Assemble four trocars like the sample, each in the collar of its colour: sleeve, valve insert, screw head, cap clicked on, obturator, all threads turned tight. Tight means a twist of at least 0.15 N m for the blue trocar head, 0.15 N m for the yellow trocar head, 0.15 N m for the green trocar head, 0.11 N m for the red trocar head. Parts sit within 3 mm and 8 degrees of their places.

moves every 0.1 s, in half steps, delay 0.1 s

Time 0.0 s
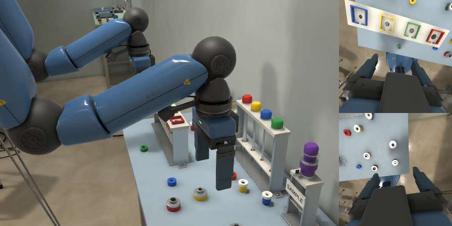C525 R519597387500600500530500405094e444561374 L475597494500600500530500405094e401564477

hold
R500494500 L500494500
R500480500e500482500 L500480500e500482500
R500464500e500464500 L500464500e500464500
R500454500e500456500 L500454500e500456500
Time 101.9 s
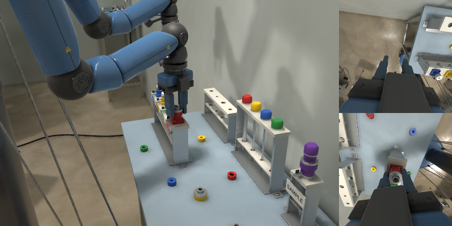C525 R502605474499600500408499461036e446554418 L498591584500600499518500402040e437547535

R500500500500614500500
R500500500500614500500
R500500500500608500500
R500500500500570500500
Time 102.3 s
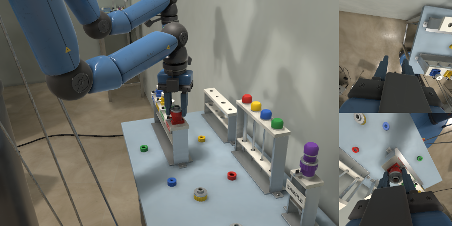C525 R502605474500600501409499541036e446554418 L498591584500600499518500402040e437547535

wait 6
R499500498
hold
hold
R499500498500504500515
hold
hold
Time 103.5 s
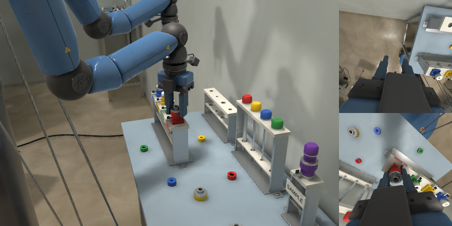C525 R502605474500600501414499551036e445554417 L498591584500600499518500402040e437547535

hold
hold
hold
R498488501500500500500
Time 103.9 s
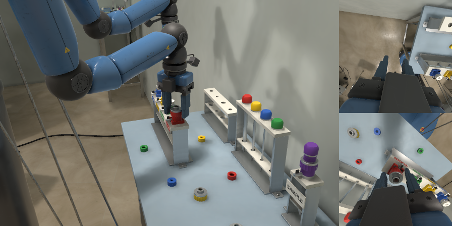C525 R502605473500600501415499552051e445554417 L498591584500600499518500402040e437547535

R498468501500498500500
R500448500500486500500
R502434499500468500500
R504442491500454500500
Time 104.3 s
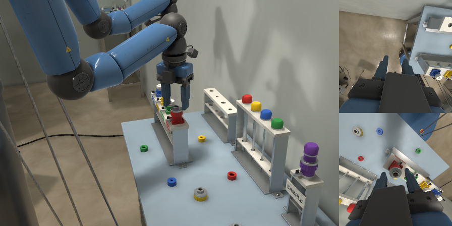C525 R502595473500600501409499541051e446554418 L498591584500600499518500402040e437547535

R509466476500452500500
R516494457498450501500
R522522440498446501500
R527540425500442500500
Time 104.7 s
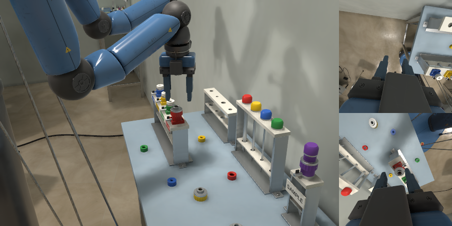C525 R505593465499600500400499503051e446554416 L498591585500600499518499402040e437547535

R533546415499436498500
R534548412499432498500
R533550410499430498500
R535550411499430498500
